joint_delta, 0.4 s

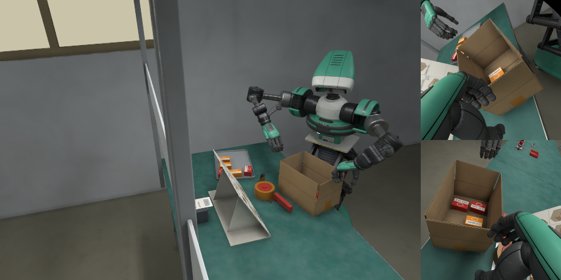R joints 116 48 -99 95 125 -63 -11, 496 -83 238, -27 12 -96, 53 85 -5, 57, tips 14 11 125, 21 82 126, 4 82 125, -13 83 122, -28 84 109. L joints 90 40 -51 47 101 -114 -90, 567 322 218, 1 0 -100, 25 97 0, 40, tips 15 -19 124, 21 -74 126, 4 -74 125, -12 -75 121, -27 -77 110. Torso joints 221. Base. Camera 1767 699 1021, -62 -64 -45, -70 71 -5

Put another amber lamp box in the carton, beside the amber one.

R475633476479505456391499t500500500i500500500m500500500r500500500l500500500 L499500500500500501499501t500500500i500500500m500499500l500500500
